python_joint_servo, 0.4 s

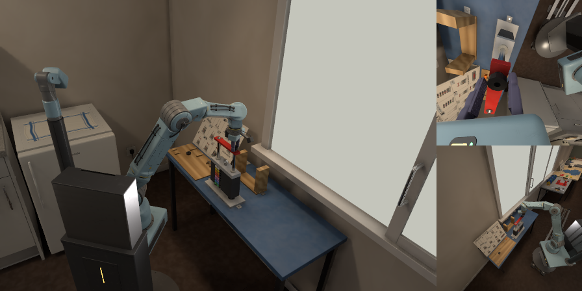R joints 77 26 39 89 -41 85 -134, 384 -385 332, 0 0 -100, -96 27 0, 40. Torso joints 449. Base. Camera -909 -572 1108, 85 17 -50, 22 -98 3
arm.servo_j([1.336, 0.448, 0.673, 1.549, -0.718, 1.480, -2.344])
arm.gripper.move(0.040)
torso.move(0.449)
base.move(0.000, 0.000, 0.000)

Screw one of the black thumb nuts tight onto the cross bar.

arm.servo_j([1.387, 0.485, 0.752, 1.523, -0.781, 1.509, -2.840])
